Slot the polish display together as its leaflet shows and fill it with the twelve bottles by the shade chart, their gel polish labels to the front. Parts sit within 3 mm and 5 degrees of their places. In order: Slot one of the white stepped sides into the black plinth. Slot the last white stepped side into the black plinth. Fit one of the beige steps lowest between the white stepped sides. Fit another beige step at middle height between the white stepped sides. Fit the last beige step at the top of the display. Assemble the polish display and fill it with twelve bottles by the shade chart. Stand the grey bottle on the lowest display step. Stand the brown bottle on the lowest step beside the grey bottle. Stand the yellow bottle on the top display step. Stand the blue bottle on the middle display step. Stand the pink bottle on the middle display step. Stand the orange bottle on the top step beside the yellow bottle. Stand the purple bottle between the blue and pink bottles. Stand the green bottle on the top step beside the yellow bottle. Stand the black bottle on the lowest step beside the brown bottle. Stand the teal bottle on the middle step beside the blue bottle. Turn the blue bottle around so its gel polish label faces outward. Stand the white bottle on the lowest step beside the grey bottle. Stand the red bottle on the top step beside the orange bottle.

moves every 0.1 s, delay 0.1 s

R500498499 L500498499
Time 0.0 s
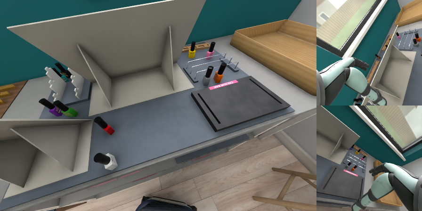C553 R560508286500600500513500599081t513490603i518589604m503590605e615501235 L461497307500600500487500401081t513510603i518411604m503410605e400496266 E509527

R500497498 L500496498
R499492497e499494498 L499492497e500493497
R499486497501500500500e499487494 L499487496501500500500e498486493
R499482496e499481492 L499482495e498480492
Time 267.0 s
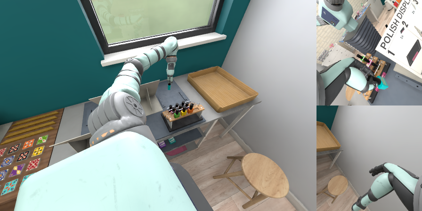C549 R627528248500600500586500551081t513490603i518589604m503590605e599507164 L516608391502599511511489599012t513475605i517449606m503451605e469561359 E560548

L536498469498531500500e528490502
L537498468498532499500e530490501
L538499468499531499500e533491499
L539503467500530500500e536493497
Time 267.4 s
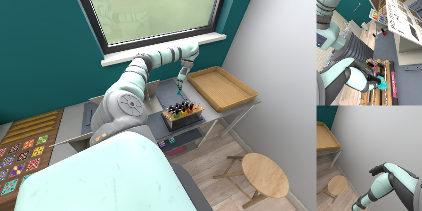C549 R627528248500600500586500551081t513490603i518589604m503590605e598507164 L530608380506600508551490586012t513475605i517449606m503451605e478558359 E560548

L538507467500528500500e539496495
L533518472499525500500e536504492
L525528479499522500500e531513490
L513531488500513499500e520520492
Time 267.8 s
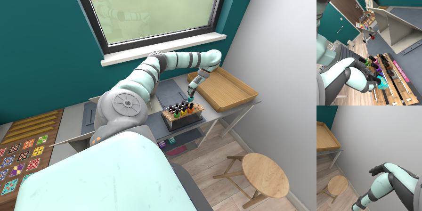C549 R627528248500600500586500551081t513490603i518589604m503590605e598507165 L546614367508600504581491558012t513474605i517449606m503451605e493556357 E560548

L503526496
L499515499
L498505499
hold
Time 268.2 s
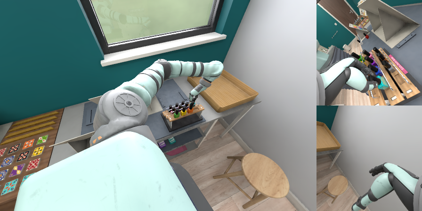C549 R627528248500600500586500551081t513490603i518589604m503590605e598507164 L549625365509600503585491551012t513474605i517449606m503451605e498563355 E560548

hold
L500498499
hold
L499499499
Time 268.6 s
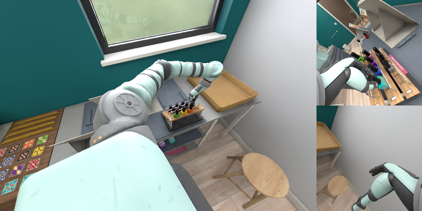C549 R627528248500600500586500551081t513490603i518589604m503590605e598507165 L548625366509600503585491552012t513474605i517449606m503451605e498564355 E560548

L500501500500498501500
L501504500499497501500
L501505499
L500505499
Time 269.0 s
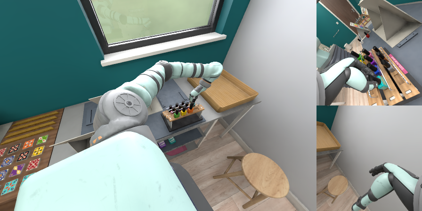C549 R627528248500600500586500551081t513490603i518589604m503590605e598507164 L549627366508600503584492554012t513474605i517449606m503451605e500565354 E560548

L499504499
L499502499
L499500499
L499499499
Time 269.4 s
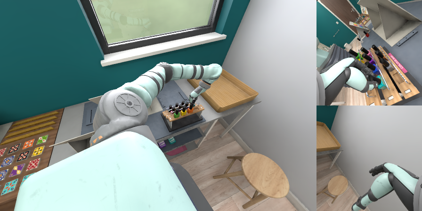C549 R627528248500600500586500551081t513490603i518589604m503590605e598507164 L549629366508600503584492554012t513474605i517449606m503451605e500566353 E560548

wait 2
Lt499499500i500501500m500499500
L499498499t500500501i500501500m500501500
Lt500501500i500499500m500499500
Lt500501500i500499500m500499500
Lt500501499i500498500m500497500
Lt500502500i500497500m500497500
Lt500504499i500494499m500493499
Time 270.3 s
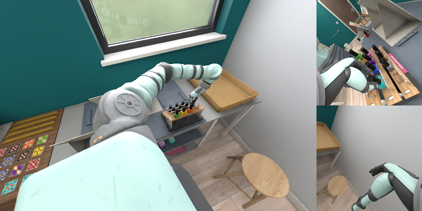C549 R627528248500600500586500551081t513490603i518589604m503590605e598507165 L549629366508600503584492554017t513477605i517447606m503448606e500566353 E560548

Lt500503500i500496500m500495500
Lt500501500i500497500
L499497499t500501500i500498500m500498500
L499489499t500502500i500497500m501497500
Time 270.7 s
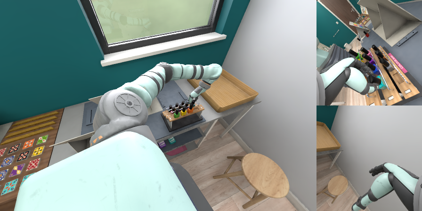C549 R627528248500600500586500551081t513490603i518589604m503590605e598507164 L549629366508600503584492554025t513480605i518442606m503443606e500566353 E560548

L497480499500500501500
L487474495499501503500i500498500
L477475491498502505500m500499500
L476486491498501504500e486482507
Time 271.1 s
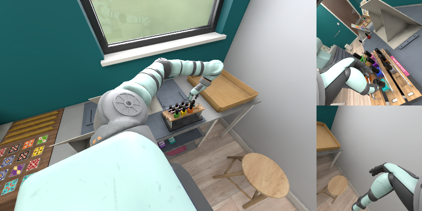C549 R627528248500600500586500551081t513490603i518589604m503590605e598507164 L546622365506600502584494553029t513482605i518440606m504440606e497561355 E560548

L480499493499501504500
L488502495
L495501497499500501500
hold
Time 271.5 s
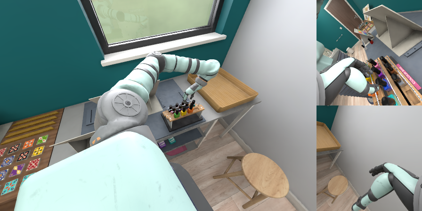C549 R627528248500600500586500551081t513490603i518589604m503590605e599507165 L539619362501600501586499552030t513482605i518439606m504439606e492556358 E560548

hold
L499498499
hold
L499500499
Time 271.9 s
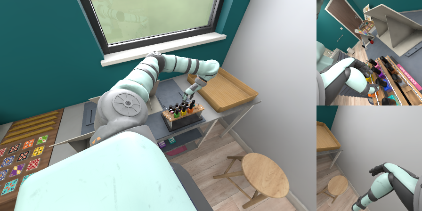C549 R627528248500600500586500551081t513490603i518589604m503590605e598507164 L538619362500600500585499552030t513482605i518439606m504439606e491556358 E560548

L499508499500501500500
L500517500499502500500
L500518500
L499513499
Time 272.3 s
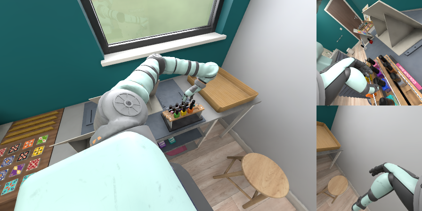C549 R627528248500600500586500551081t513490603i518589604m503590605e598507165 L538625362500600499586500551030t513482605i518439606m504439606e493561357 E560548

L498507499
L499502499
hold
hold
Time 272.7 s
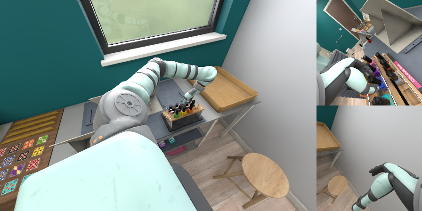C549 R627528248500600500586500551081t513490603i518589604m503590605e598507164 L538628362500600499586500550030t513482605i518439606m504439606e493563356 E560548

hold
L500499499t501491500i500511500m500511500
hold
hold
hold
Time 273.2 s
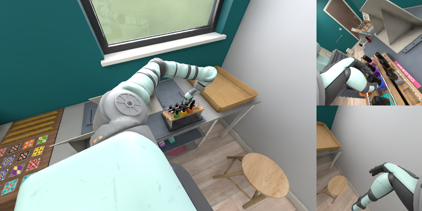C549 R627528248500600500586500551081t513490603i518589604m503590605e598507165 L538628362500600499586500550015t513476605i518448606m504448606e493563356 E560548

Lt500495499i500504499m500502499
Lt500492498i500506498m500503498
Lt501489498i500507497m500504498
Lt501488497i500508496m500504497
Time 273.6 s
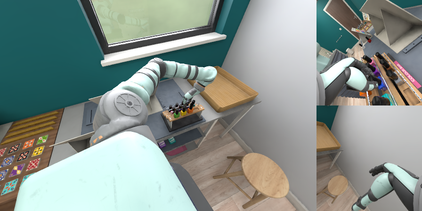C549 R627528248500600500586500551081t513490603i518589604m503590605e598507165 L538628362500600499586500550013t513475605i518449606m503449605e493563356 E560548

Lt501486496
Lt501484495i499509497m500504498
hold
hold
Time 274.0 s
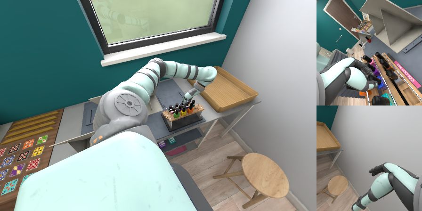C549 R627528248500600500586500551081t513490603i518589604m503590605e598507164 L538628362500600499586500550012t513474605i518449605m503449605e493563356 E560548

hold
L499487499
L499475499500499500500
L500471499500493500500
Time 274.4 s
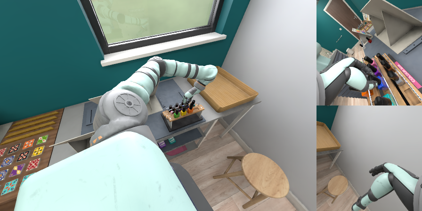C549 R627528248500600500586500551081t513490603i518589604m503590605e598507164 L538623362501600500586500551012t513473605i518449605m503449605e492559357 E560548

L500473499500485500500
L499482499500476500500
L499492499500470500500
L499496499500468500500
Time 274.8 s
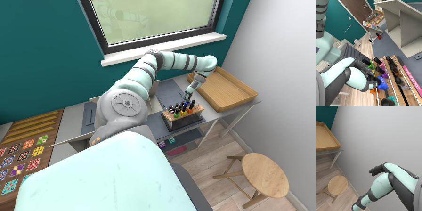C549 R627528248500600500586500551081t513490603i518589604m503590605e598507165 L539616362501600500569499573012t513473605i518449605m503449605e490554358 E560548

L499496500500467500500
L499495499500467499500
L499495498500467499500
L499496498500468500500
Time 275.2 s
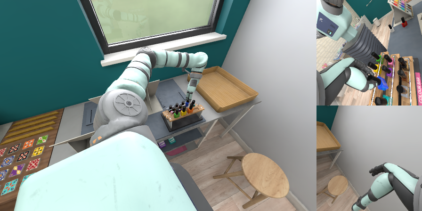C549 R627528248500600500586500551081t513490603i518589604m503590605e598507164 L539615362501600501525499597012t513473605i518449605m503449605e482553359 E560548

L499496499500468500500
L499496499500467499500
L499496499500467499500
L500497498500468499500e476487498
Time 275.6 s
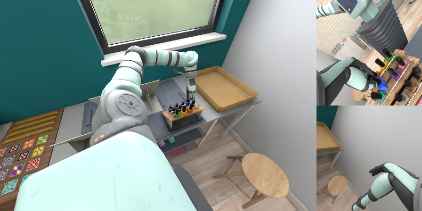C549 R627528248500600500586500551081t513490603i518589604m503590605e598507164 L539614362500600501469499595012t513473605i518449605m503449605e469550360 E560548

L500498497500468499500
L499498497500467500500
L499499498500467500500
L500501498501468499500
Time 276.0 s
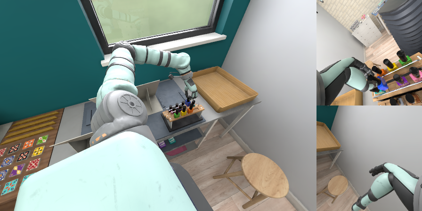C549 R627528248500600500586500551081t513490603i518589604m503590605e599507165 L539614362499600501427498568012t513473605i518449605m503449605e459544358 E560548

L500501498501468499500
L499500498500467500500
L499501498500467500500
L499501498501468500500
